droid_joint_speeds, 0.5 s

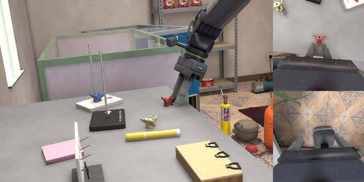R joints -44 49 -9 84 -11 60 44, 438 81 131, 0 0 -100, 0 -100 0, 110. L joints 7 61 -5 58 -50 60 -79, 633 395 18, 5 46 -89, 99 -10 0, 28. Torso joints 511. Camera -180 788 294, 92 -30 -26, -34 -94 -8

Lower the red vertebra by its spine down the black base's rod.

[0.00, 0.00, 0.00, 0.00, 0.00, 0.00, 0.00, 0.00, 0.00, 0.00, 0.00, -0.01, 0.00, 0.01, -0.01, 1.00, 0.000]
